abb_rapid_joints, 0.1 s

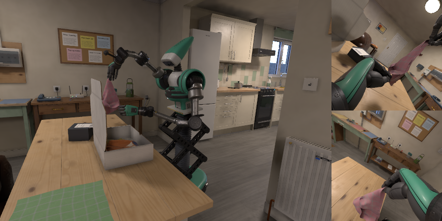R joints 137 0 -118 63 95 -112 131, 579 -79 1144, 21 -13 -97, 10 -98 15, 0, tips 15 48 122, 22 53 126, 5 48 125, -12 47 122, -28 49 109. L joints 15 27 -39 118 -42 -25 140, 522 -12 939, 50 -86 -10, -85 -47 -22, 0, tips 14 -46 124, 22 -51 126, 4 -48 126, -13 -47 122, -28 -49 109. Torso joints 219. Base. Camera 837 1292 1205, -46 -87 -21, -89 46 3
T_ROB_R: MoveAbsJ [137.2,0.5,-117.9,62.6,94.9,-112.0,130.9], vmax, fine, tool0;
T_ROB_R: g_MoveTo 0.0;
T_ROB_R: Set_thumb [14.7,47.5,122.5];
T_ROB_R: Set_index [22.3,53.1,126.5];
T_ROB_R: Set_middle [4.6,47.8,124.9];
T_ROB_R: Set_ring [-12.3,46.6,121.9];
T_ROB_R: Set_little [-28.0,48.8,108.9];
T_ROB_L: MoveAbsJ [14.9,26.9,-39.0,117.8,-41.7,-25.2,139.9], vmax, fine, tool0;
T_ROB_L: g_MoveTo 0.0;
T_ROB_L: Set_thumb [13.7,-46.4,124.1];
T_ROB_L: Set_index [22.0,-50.7,125.8];
T_ROB_L: Set_middle [4.3,-47.7,125.9];
T_ROB_L: Set_ring [-12.9,-46.7,121.7];
T_ROB_L: Set_little [-27.9,-49.2,109.2];
Set_torso [219.0];
Set_base [0.0,0.0,0.0];

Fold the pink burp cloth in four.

T_ROB_R: MoveAbsJ [137.5,2.2,-117.7,65.7,94.2,-110.5,130.7], vmax, fine, tool0;
T_ROB_R: Set_thumb [20.2,78.4,103.9];
T_ROB_R: Set_index [18.9,28.5,114.2];
T_ROB_R: Set_middle [4.9,37.5,119.1];
T_ROB_R: Set_ring [-12.3,46.5,121.9];
T_ROB_R: Set_little [-27.9,48.7,108.9];
T_ROB_L: MoveAbsJ [17.6,33.7,-40.3,121.5,-36.8,-28.9,134.8], vmax, fine, tool0;
T_ROB_L: g_MoveTo 0.4;
T_ROB_L: Set_thumb [20.1,-82.7,103.2];
T_ROB_L: Set_index [17.6,-27.1,113.5];
T_ROB_L: Set_middle [5.1,-35.6,118.9];
T_ROB_L: Set_ring [-12.9,-46.6,121.7];
T_ROB_L: Set_little [-27.8,-49.1,109.1];
Set_base [0.0,-0.1,0.0];
